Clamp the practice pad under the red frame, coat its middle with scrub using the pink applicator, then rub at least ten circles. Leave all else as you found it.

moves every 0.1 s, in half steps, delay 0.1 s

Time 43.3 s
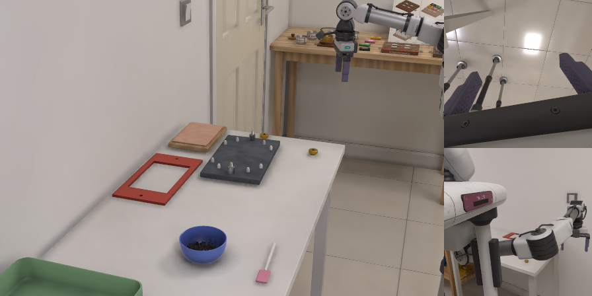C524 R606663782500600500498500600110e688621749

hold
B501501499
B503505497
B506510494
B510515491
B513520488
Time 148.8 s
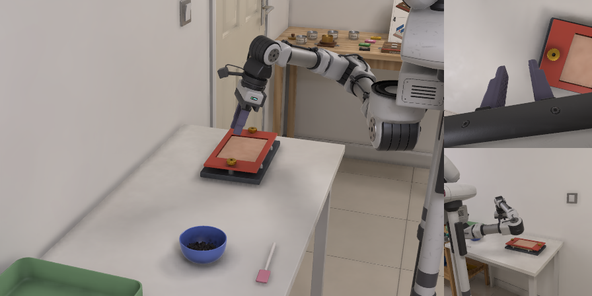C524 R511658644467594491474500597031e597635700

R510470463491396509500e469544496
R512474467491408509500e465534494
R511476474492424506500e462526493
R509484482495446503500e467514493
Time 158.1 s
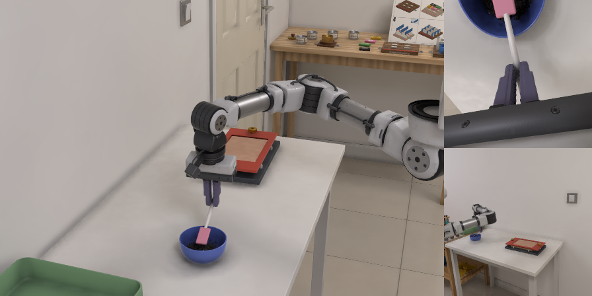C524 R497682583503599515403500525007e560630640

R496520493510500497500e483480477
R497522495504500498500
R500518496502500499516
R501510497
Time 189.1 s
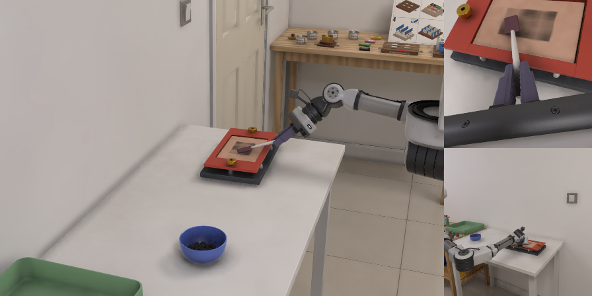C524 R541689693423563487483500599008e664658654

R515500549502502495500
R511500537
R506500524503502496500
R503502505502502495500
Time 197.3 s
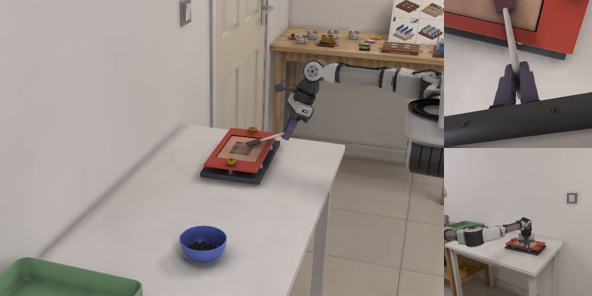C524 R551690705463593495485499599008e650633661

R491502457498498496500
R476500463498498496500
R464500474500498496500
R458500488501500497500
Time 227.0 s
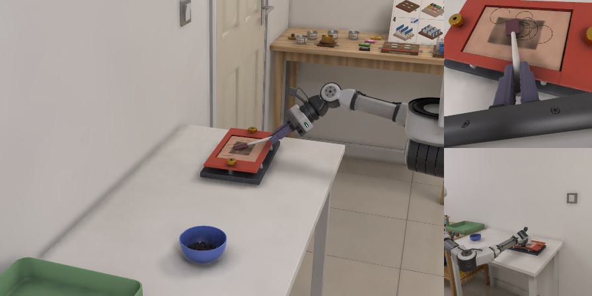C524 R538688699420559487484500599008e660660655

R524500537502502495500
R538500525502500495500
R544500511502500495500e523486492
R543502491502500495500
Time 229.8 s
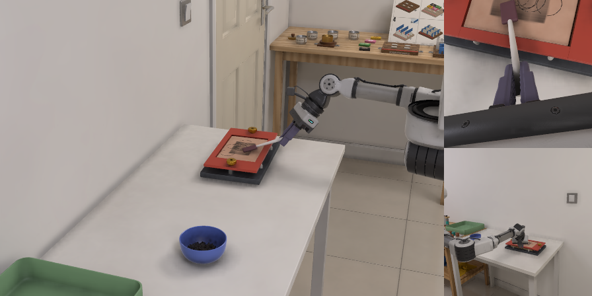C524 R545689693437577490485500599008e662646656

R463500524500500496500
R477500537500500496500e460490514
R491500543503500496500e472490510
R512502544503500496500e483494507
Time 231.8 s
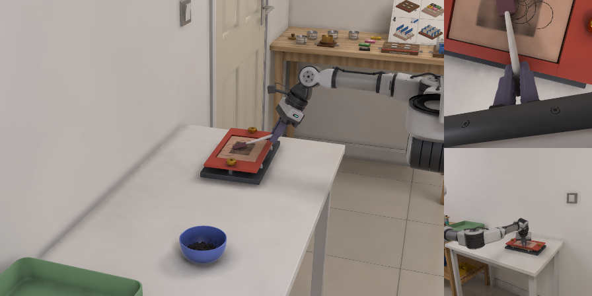C524 R539689699452587492484500599008e648637661

R525500539502502495500
R538500525502502495500
R544500511502500495500e523492492
R543500491500500496500e532484488
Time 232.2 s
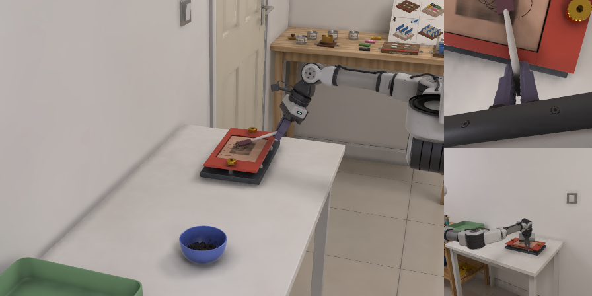C524 R545690705454589494485499599008e648637662

R539500475500500496500e537484485
R525498462502500495500e530488489
R509500457499500494500e519490492
R489502458499500494500e504488498
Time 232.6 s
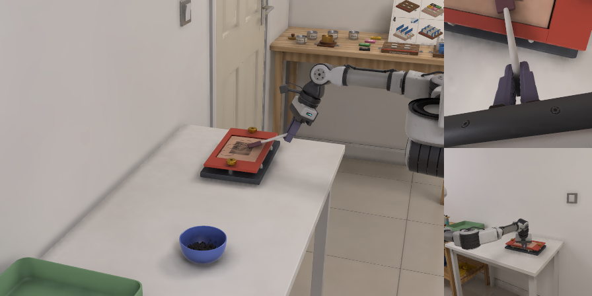C524 R551690700457590494485499599008e655635659

R476504463500498496500e484484504
R462500475501498493500e469484510
R460500489500500491500e457486514
R471498497501500493500
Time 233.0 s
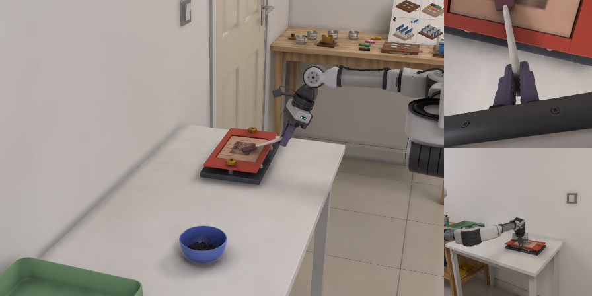C524 R546690693461592494485500599008e653632659

hold
hold
hold
R500472500
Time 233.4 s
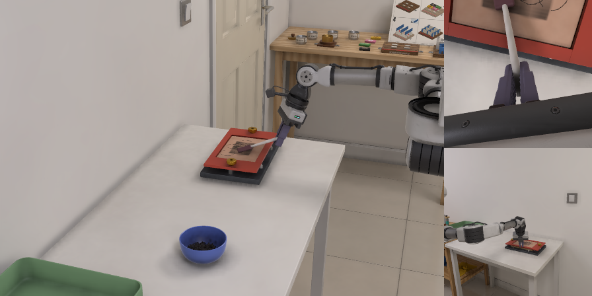C524 R543690693463593494485500599008e648630661

R500444496
R499434476501494502500
R494444451499486503500e511474492
R491470414498476501500e511478492
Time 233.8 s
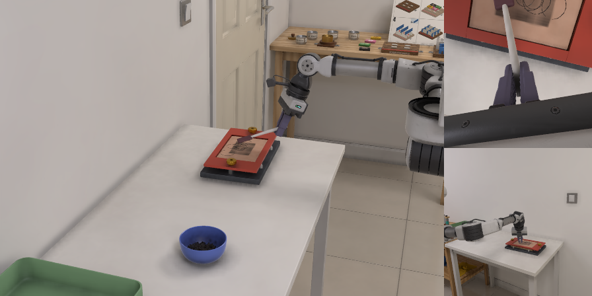C524 R543680690463593494482499598008e649627660

R488494387498470501500e511492494
R485506372499466503500e508504498
R485508370499466503500e503508501
R487508369498466501500e493506504
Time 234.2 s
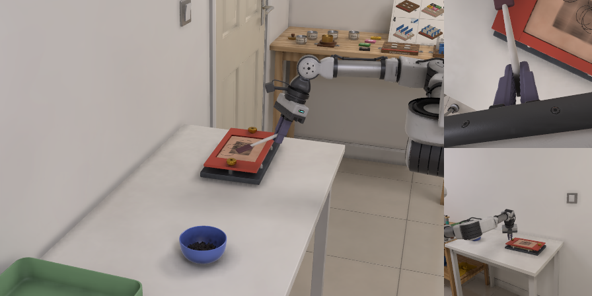C524 R541678667464592486461499592008e651624659

R487508369496466502500e485506506
R485508370496466502500e478508509
R485510370496464502500e468508512
R485508370496464502500e457506514
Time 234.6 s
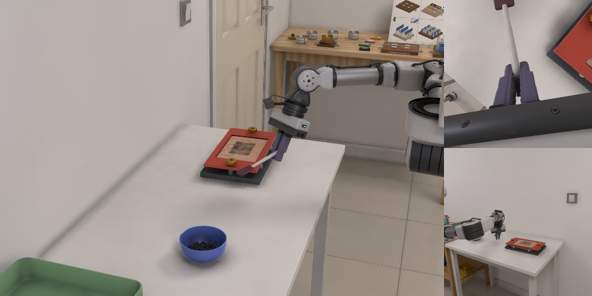C524 R538679639468592476440500580008e648625660

R487508369496466502500e448506514
R487508369499466503500e439502514
R487508369499466503500e428500513
R488508371496466502500e417500510
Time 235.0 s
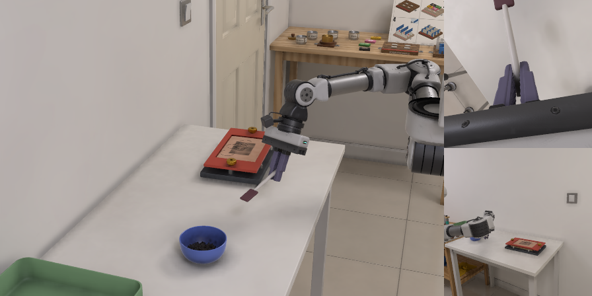C524 R535681611473591468422499562008e637626663

R488508371496466500500e407502508
R488508371496466502500e394500500
R489510372496466502500e388502494
R489516381496468502500e386508486
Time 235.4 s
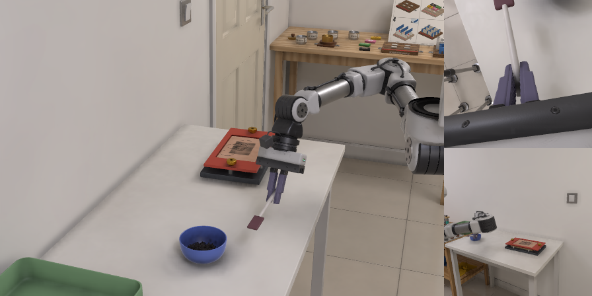C524 R533683584482590460409500541008e617626664

R491528394498470501500e390516481
R493554431498482501500e425524486
R498574470e463532495
R499570494e486530499
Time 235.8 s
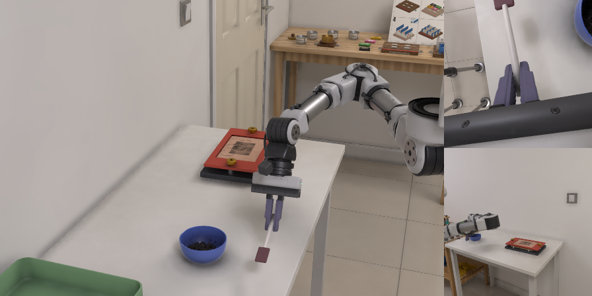C524 R532692566489589456403500525008e596628661

R500556500500500500500
R500542500
R500530500
R501516502
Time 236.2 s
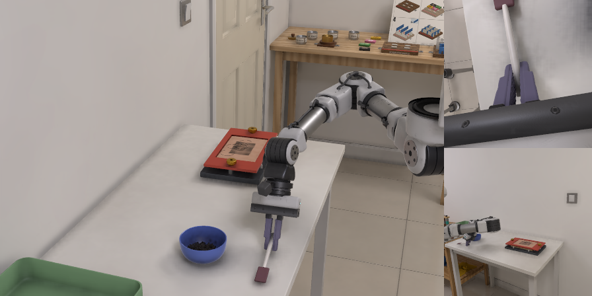C524 R532703565489589456403500525008e594634661

R499506503
hold
hold
R499502503503500501518
hold
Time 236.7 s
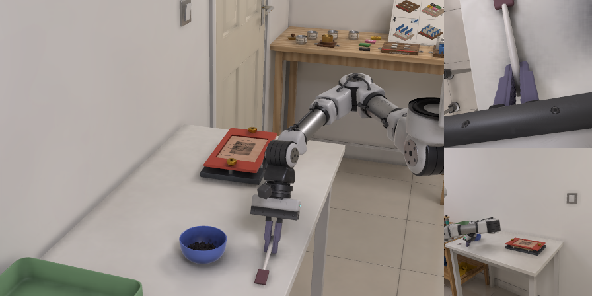C524 R532704565489589456403500525008e594636661

hold
hold
hold
hold
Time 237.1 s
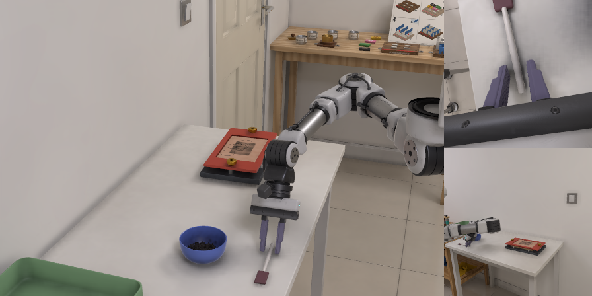C524 R531704566488589456403499525025e594635661

R504490498
R504466498
R500444500502500499524e504468498
R501432502504500498500e502456495
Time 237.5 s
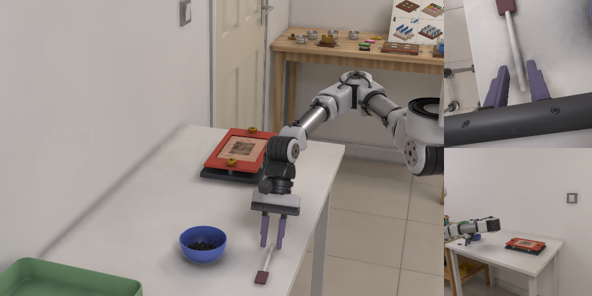C524 R532699565488589457403500525026e594634661

R500428504515500494500e485432485
R502422508531500490500e461404464
R502420508544500488500e444400450
R502422508546500489500e439426449
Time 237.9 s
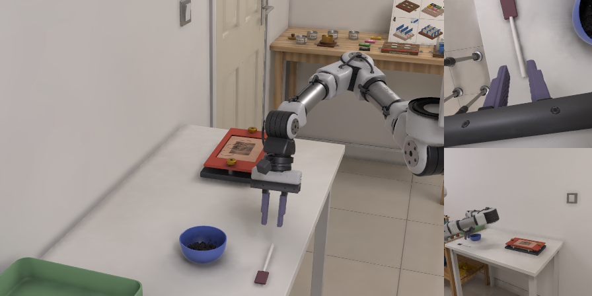C524 R532684567493596471403500525026e591620658

R504432507540500490500e441464457
R504446507532500492500e449486468
R503466505521500493500e464496478
hold
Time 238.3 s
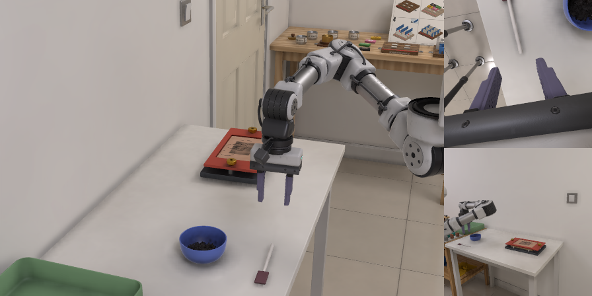C524 R533670568499600498403500525050e579609649

hold
hold
hold
hold
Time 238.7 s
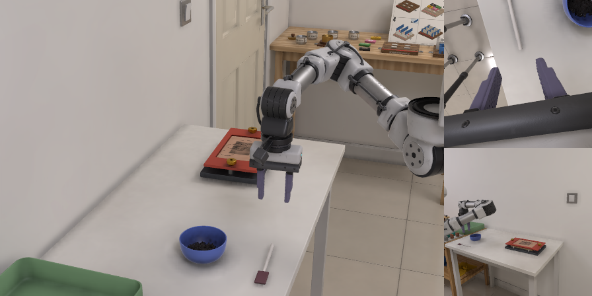C524 R533670569500600500403500525050e577609647

hold
hold
hold
hold
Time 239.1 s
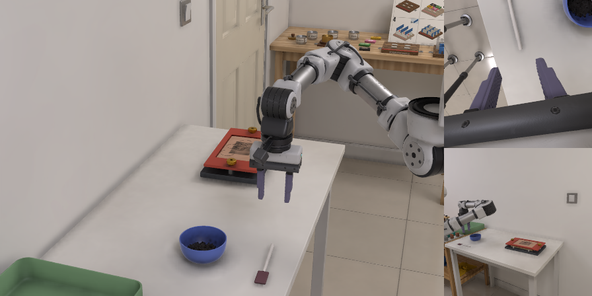C524 R533670569500600500403500525050e577609647

done
